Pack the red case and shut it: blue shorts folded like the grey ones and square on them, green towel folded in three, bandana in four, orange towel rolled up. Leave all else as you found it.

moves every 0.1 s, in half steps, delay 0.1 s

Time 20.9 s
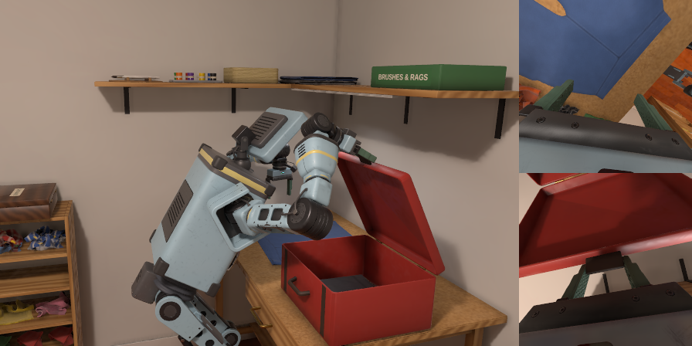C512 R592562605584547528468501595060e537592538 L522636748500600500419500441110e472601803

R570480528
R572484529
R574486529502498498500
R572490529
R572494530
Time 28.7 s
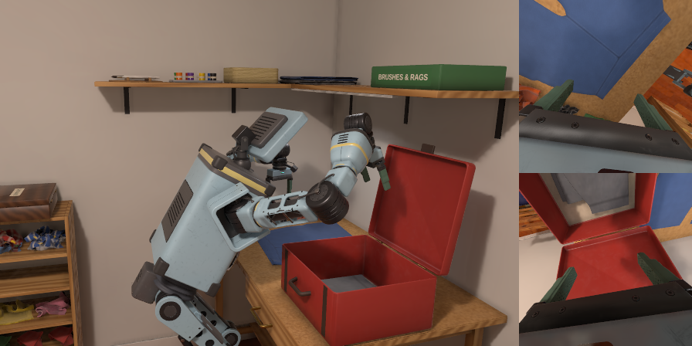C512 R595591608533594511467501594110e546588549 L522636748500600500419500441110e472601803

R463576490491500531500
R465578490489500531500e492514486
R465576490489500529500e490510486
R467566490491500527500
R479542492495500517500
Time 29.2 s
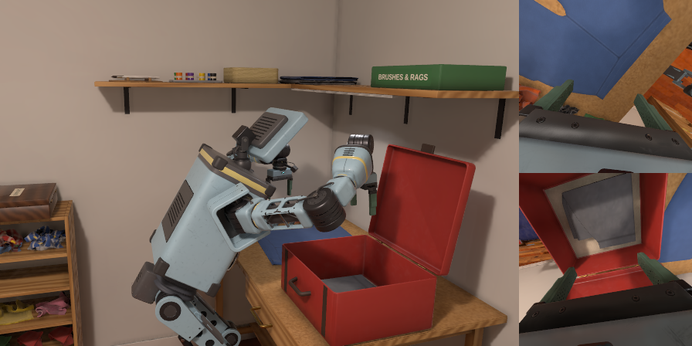C512 R584612605505600501467501594110e545593546 L522636748500600500419500441110e472601803

hold
hold
hold
hold
R491508527500500500495 L536508504495488495495
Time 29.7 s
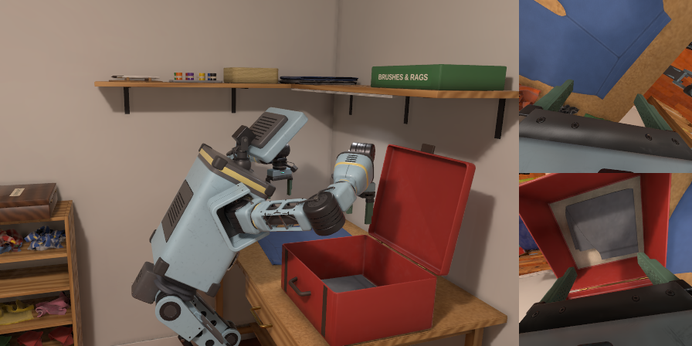C512 R582616605500600500467500595110e545594546 L522636748500600500419500441110e472601803

R479516551500502500489 L572514508492478488489
R477520561 L585516510490474486500
R477520561500502500495 L583516510490474486484
R476518559e520488528 L584516508490474486500e522506490
R476518559500502500494e519488530 L583514510490474486488e525504494
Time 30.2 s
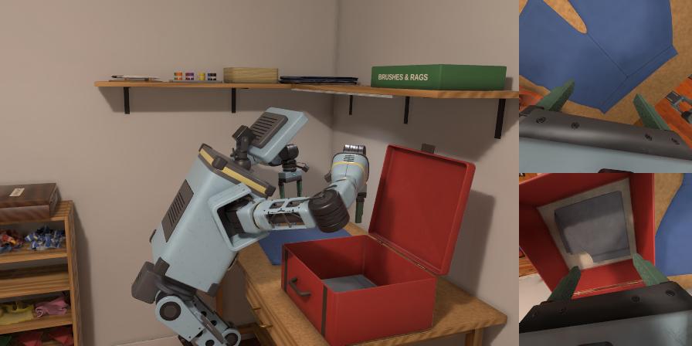C512 R577620619500600500469500595094e551592553 L541639751511599493434502425094e478604802

R476518559e519490530 L585514510490474486500e528508493
R476520559500502500495 L585516510491474484494e526510490
R476518559502504500500 L585516510491474484500
R476520559502504500494 L585514512490472486495
R475520561 L585514510490472486500
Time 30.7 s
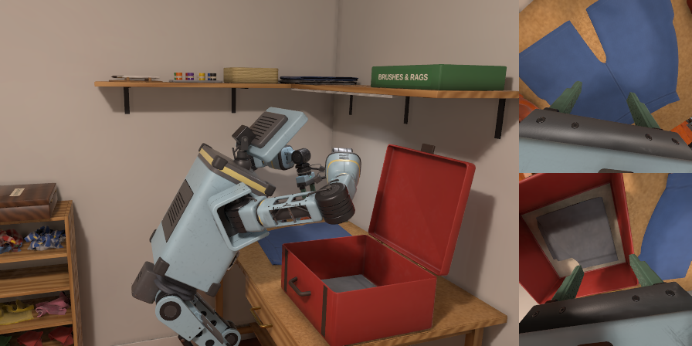C512 R570626635500600500471500596077e557590563 L564643754526596489454502411077e487606798

R475520561500502500496 L583516510491474484496
R472528560 L572520508494478485500
R469538562500500500496e520498550 L560524506498480486496e522508488
R468542559 L554528503500482488500
R468542559502502500496 L552526503500482488496
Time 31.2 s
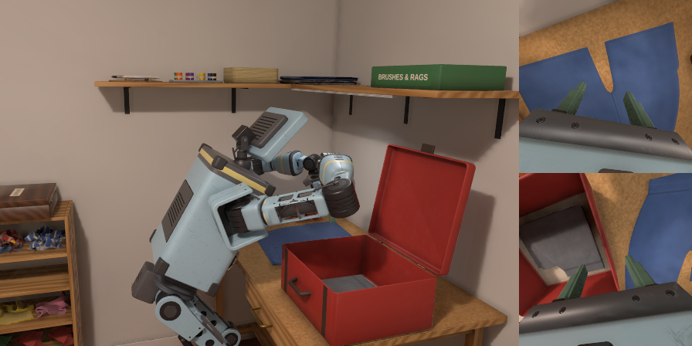C512 R562634652500600499472501596069e563589577 L584649756540591491475501403069e495610794

R469542562 L552528503500482488500
R467542561500502500496 L554528503500482486496
R467542561e513504565 L554528505500484486500
R467544561500502500496 L552526505500484488496
R467542561 L552528505500482488500
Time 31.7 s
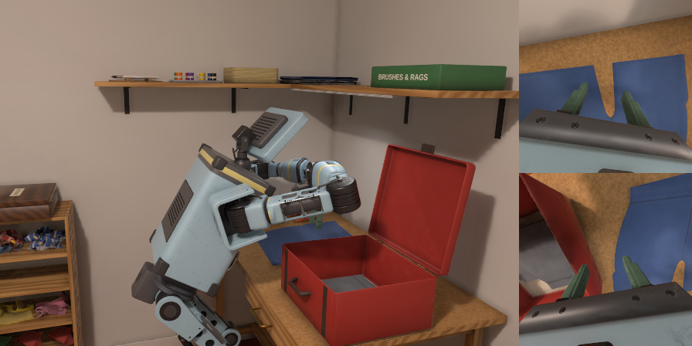C512 R553645669500600499474501597057e567592595 L599656757551586498491503400057e502614789

R467542561502502500497 L552528505500482488496
R467542561 L552528503498482487500e526514476
R467542561500502498496 L552526503498482486497e531512473
R467542561 L552526505500482488500
R469542562502500500496 L550528504500484488496
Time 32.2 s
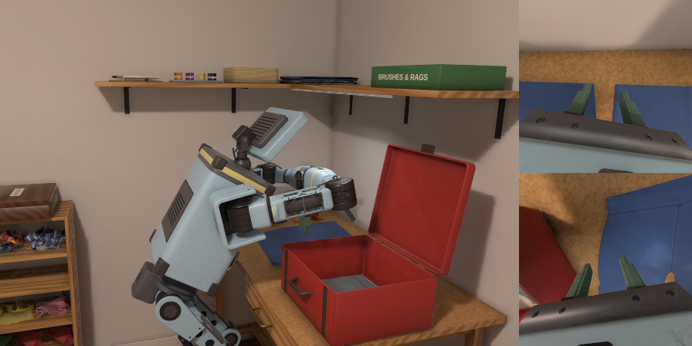C512 R543657686500600499476501597050e567597615 L613664758560579507509502400050e510619782

R467544561502500500500 L552528503500484488500
R468542559500502500496 L552526505500482488496
R467542561e483520566 L552526505500482488500
R470538556e479514561 L546524504500484488500
R480524535e488512534 L528516503501490492500
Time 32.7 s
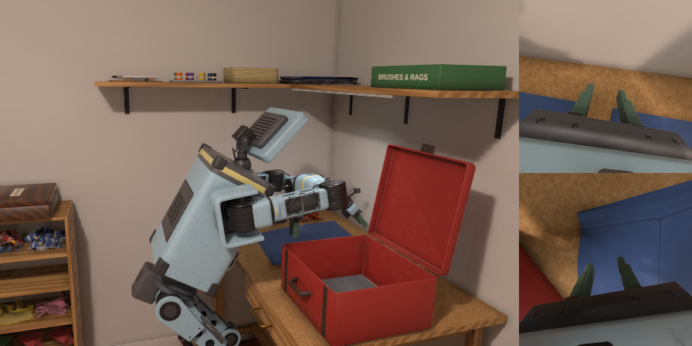C512 R534669702500600499477501597042e563603634 L628672760567573517525500403042e519625771

hold
hold
hold
hold
L500500500 B500502500
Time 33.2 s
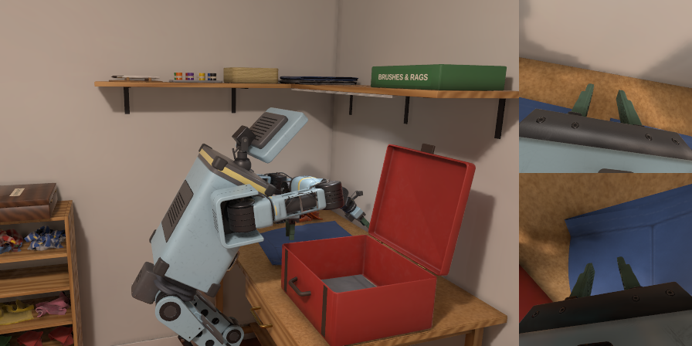C512 R532671705500600500477500597042e563604635 L630673760568571520528500404042e519626770

B499506500
B498511500
B498515500
B498519500
B497522500
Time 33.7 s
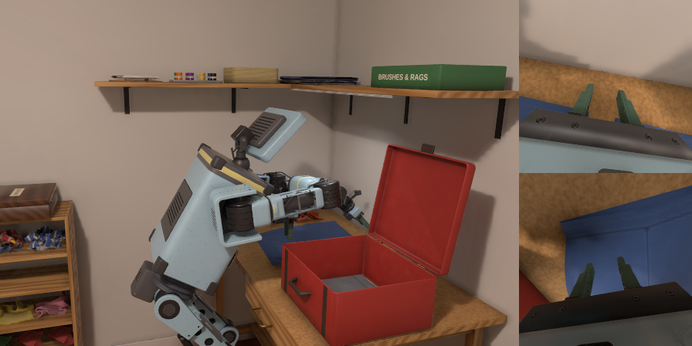C512 R530671710500600500477500597042e560604641 L628673765568571520528500404042e517626776

R500500500500502500500 B496525500
B496528500
B496531500
B495534500
B495535500
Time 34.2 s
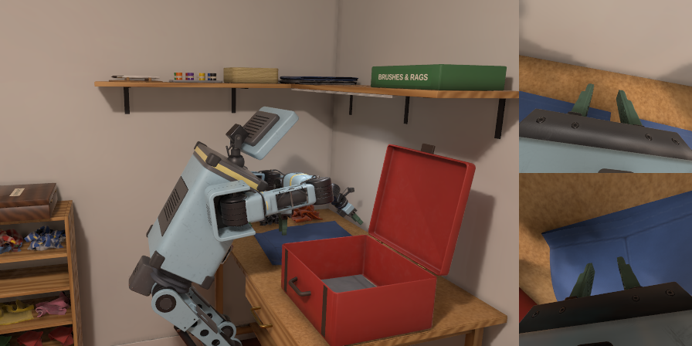C512 R524671724500600500478500597042e553604656 L622673779568571520528500404042e510626791

B495536500
R500500500 B495537500
B495537500
B495537500
B495536500
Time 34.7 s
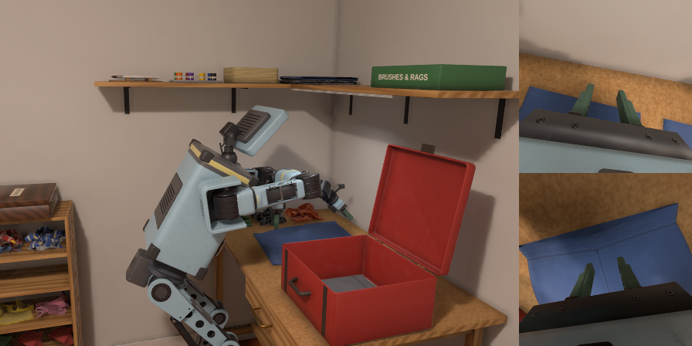C512 R515671743500600500477500597042e545604675 L613673798568571520528500404042e501626810

B495535500
B495533500
B495531500
B496529500
B497525500
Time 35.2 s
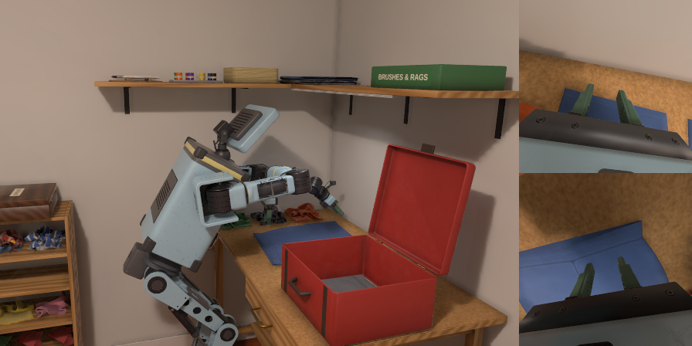C512 R508671760500600500477500597042e537604692 L605673815568571520528500404042e494626826

B497522500
B497518500
B498514500
B499510500
B499506500
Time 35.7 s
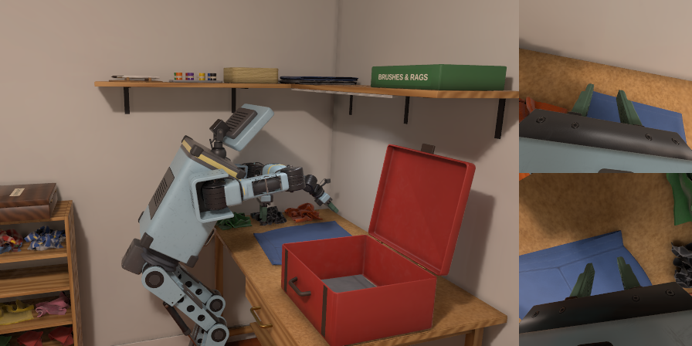C512 R503671770500600500477500597042e533604700 L601673824568571520528500404042e490626835

hold
hold
hold
hold
hold
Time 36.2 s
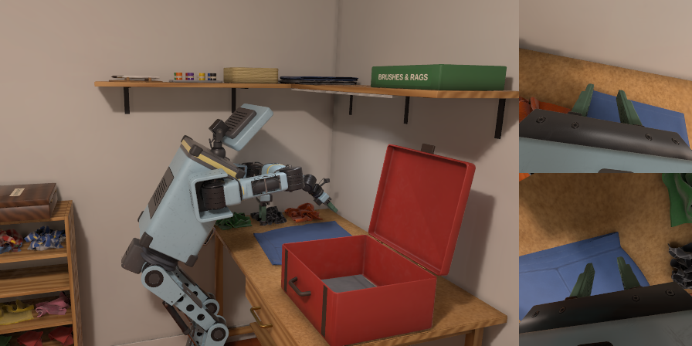C512 R503671770500600500477500597042e533604700 L601673825568571520528500404042e490626835

hold
hold
R497522504 L496518501
R493546507 L491536505
R490554509 L491546507
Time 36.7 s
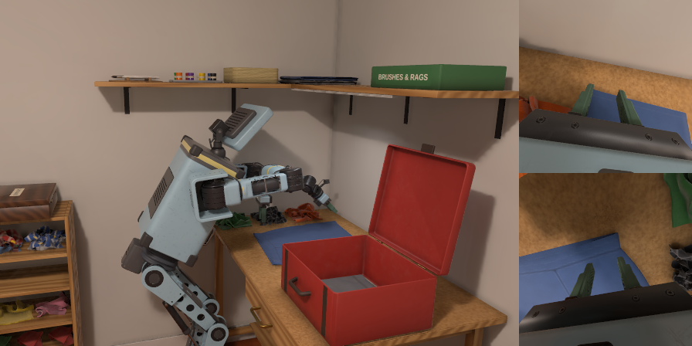C512 R502676771500600500477500597042e533606702 L600677825568571520528500404042e489628836

R492552509 L493542505
R490552509 L491542505
R491550507 L491540505
R495536505 L493532503
R500522502 L498522502
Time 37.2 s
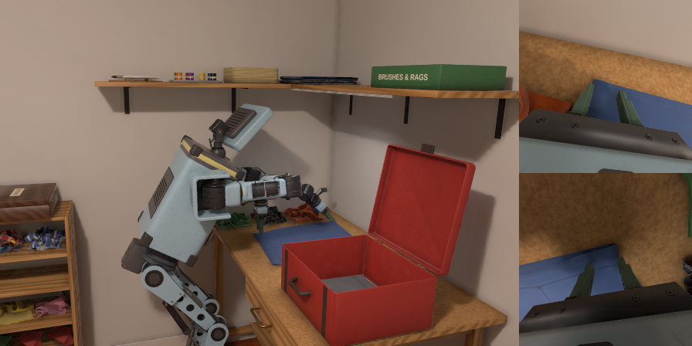C512 R500689773500600499477500597042e531614706 L598687827568571520528500404042e487634836

R500518500 L500516500
R500516500 L500516500
R500508500
R500502500 L500502498
hold
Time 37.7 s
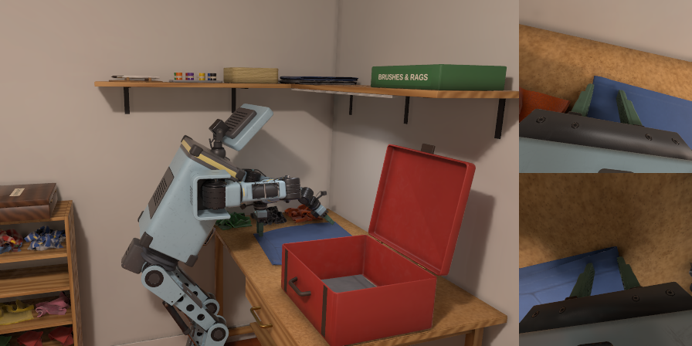C512 R500692773500600500477500597042e531616706 L598690827568571520528500404042e488635835

hold
L500502500
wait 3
R500506500 L500506500
R500510500 L500510500
hold
hold
R500504498500500500493 L500510498500500502493
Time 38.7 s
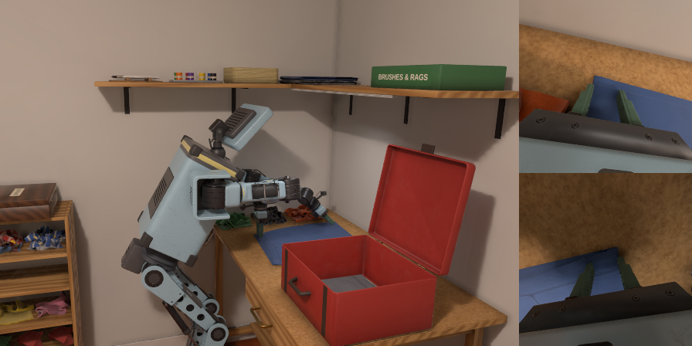C512 R500693773500600500477500597042e531617706 L598690827568570520528500404042e487636835

R503504496500500500490 L501510496500500502490
R503502494 L501510496500500502495
R503504494500500500492 L503508496500500502490e505496495
R503504494 L501508494500500502494e505496495
R503504494500500500495 L501508494500500502497e505500495
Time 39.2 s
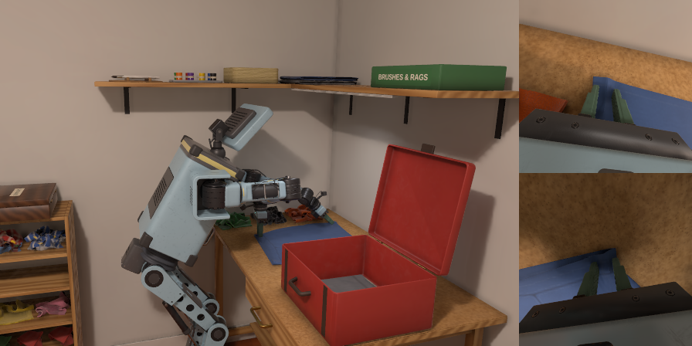C512 R500693772500600500477500597025e532616705 L598690826568570520528500404023e488635834

R501504492 L503508492
R501504492500500500494 L503508492500500500490
R503504492 L501508492
R503504494498498500495 L501508492500500502496
R503504492 L503508492
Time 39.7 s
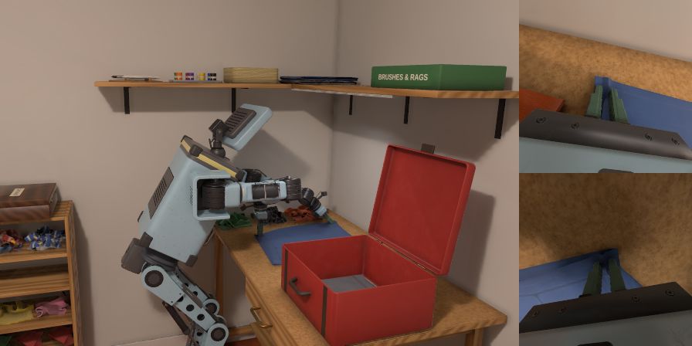C512 R500693771500600500477500597009e532616704 L598690825568570521528501404010e489635834

R501504492500500500497 L504508490498500502497
R501504492 L504508489
R501504492 L504508489498502500495
R501504492 L502508488
R501504494 L502508490
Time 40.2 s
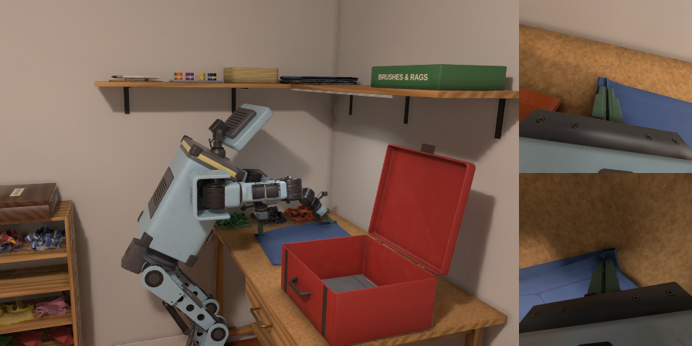C512 R501693769500600501477499597004e533616702 L599690824568570521528501404002e489635833

hold
R501504496
hold
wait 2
R500492498 L501492494
R500480498502500502500 L501474496498504500500
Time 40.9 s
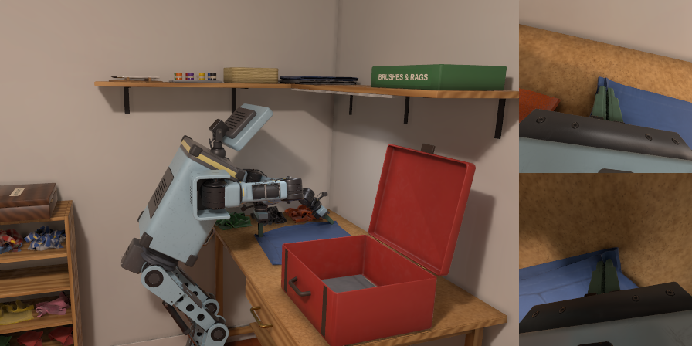C512 R501693769500600501477499597004e533616702 L599690823568570520528500404002e489635833

R500476498504500501500 L502458500501504496500
R498474498504500501500 L500454500
R498474498504500501500 L503452496501504496500
R501472496506500501500 L503448492501506496500e500470512
R501468494506500503500 L504444489501504496500
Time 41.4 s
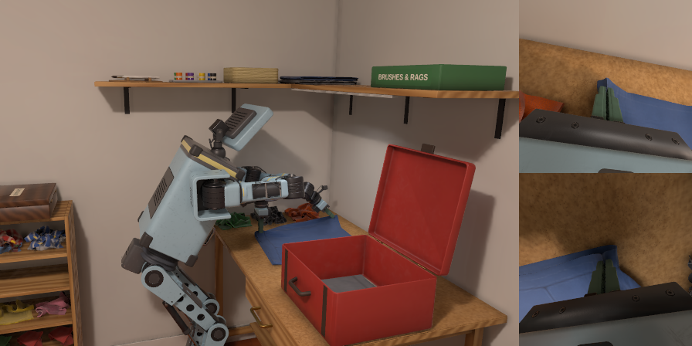C512 R501686768500600504477496597004e535612698 L599679822571568518524500403002e488629837

R502464490506500503500 L505436485501504494500
R502464488506500501500e509476473 L505436481501506494500
R502466488506500501500e506474477 L506440479501506494500
R502468486506500503500 L506440475501506494500
R503468484506500503500 L507444473503506494500
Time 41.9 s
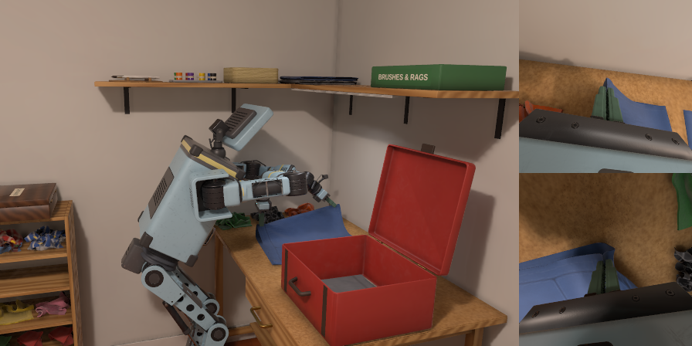C512 R502676766498599510477490597004e537606691 L600662817575564515520500402002e488622838

R503470482506500501500 L507446471
R503476484506500501500 L507454473501504496500
R501486492 L505474485
hold
hold
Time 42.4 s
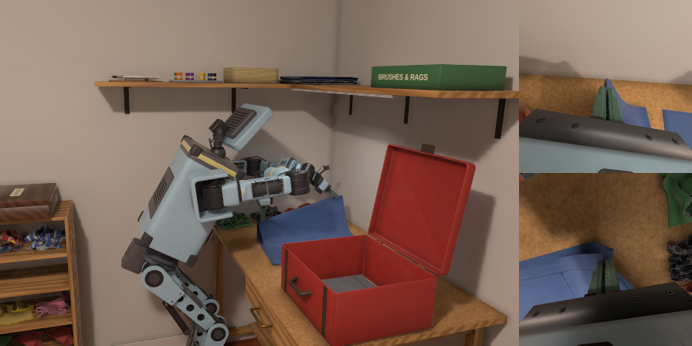C512 R502670762497599515478485596004e538604686 L602651811578562513516500401002e490619837

hold
hold
hold
R500500500 L500500500
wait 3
R502488490504500501500 L503478482501502496500e505486495
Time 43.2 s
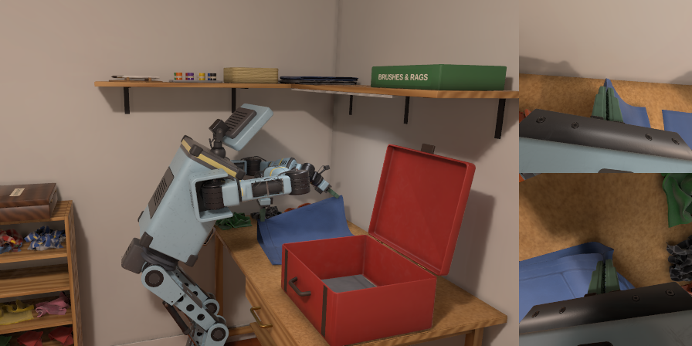C512 R502670762497599515478485596004e538604686 L602651811578562513516500401002e490619837

R503474480506500503500 L508456465501506494500e510476490
R505468472508500503500 L510444453501506494500
R505470470508500501500 L511448449501506496500
R507472471508500501500 L513446445501506496500
R507474469506500503500 L514452442501506496500
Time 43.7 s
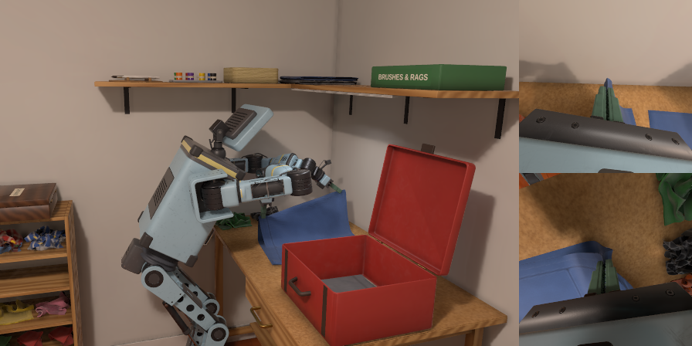C512 R504663756496598521478479595004e540602674 L604639800581558509512500401002e493613831

R508476465506500503500 L514454440500506498500
R506476465506498501500 L515458438500506500500e520472457
R506478463 L515464436
R508482463 L516466432500502498500
R509486461e493488456 L516472430500502498500
